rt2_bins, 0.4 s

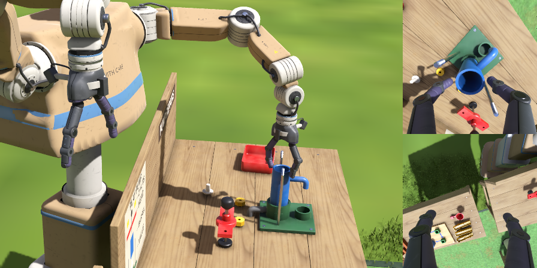R 343 -437 528, 3 0 -100, 0 100 0, 126, tips 0 -74 146, 0 74 147. L 459 355 171, 0 0 -100, 93 -37 0, 66, tips 0 41 146, 0 -41 147. Base. Camera 1000 -1351 1034, -39 83 -40, 90 44 3

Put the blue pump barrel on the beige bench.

0 128 128 128 128 128 128 0 128 128 128 128 128 128 128 128 122 128 128 128 179 128 121 128 128 135 128 128 128 128
